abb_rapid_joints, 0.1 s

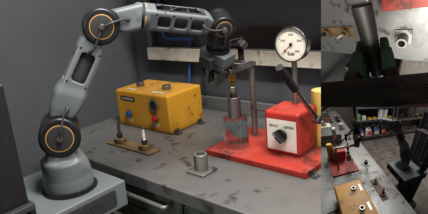R joints 32 23 80 22 81 -35, 506 -197 267, 16 34 -93, 0 -94 -34, 20. Torso joints 520. Camera -506 -1029 561, 65 71 -27, 71 -70 -11
MoveAbsJ [32.2,22.8,79.9,22.4,80.8,-35.0], vmax, fine, tool0;
g_MoveTo 19.8;
Set_torso [520.3];

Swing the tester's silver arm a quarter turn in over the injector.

MoveAbsJ [32.3,23.4,79.0,22.3,81.4,-35.9], vmax, fine, tool0;
g_MoveTo 33.8;
